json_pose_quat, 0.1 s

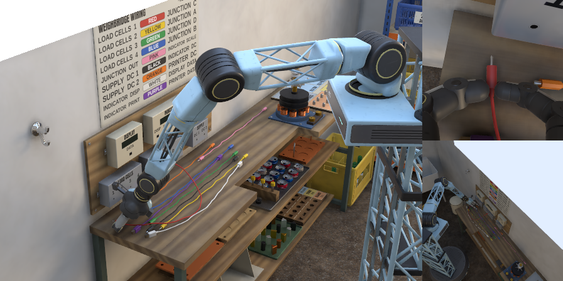R 861 -21 810, 45 -31 -83, -42 -90 11, 5, tips 0 -16 158, 30 106 170, 0 12 160, -30 125 156. Base. Camera 536 1766 2041, 1 -89 -45, -100 -1 1
{"arm": {"position": [0.861, -0.021, 0.810], "rotation": [0.113, 0.938, -0.192, 0.265], "gripper": 0.005, "thumb": [0.000, -0.016, 0.158], "index": [0.030, 0.106, 0.170], "middle": [0.000, 0.012, 0.160], "ring": [-0.030, 0.125, 0.156]}, "base": [0.000, 0.000, 0.000]}

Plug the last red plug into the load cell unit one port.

{"arm": {"position": [0.848, -0.013, 0.827], "rotation": [0.106, 0.936, -0.199, 0.268], "gripper": 0.000, "thumb": [0.000, -0.006, 0.152], "index": [0.030, 0.107, 0.169], "middle": [0.000, -0.004, 0.151], "ring": [-0.030, 0.118, 0.162]}}
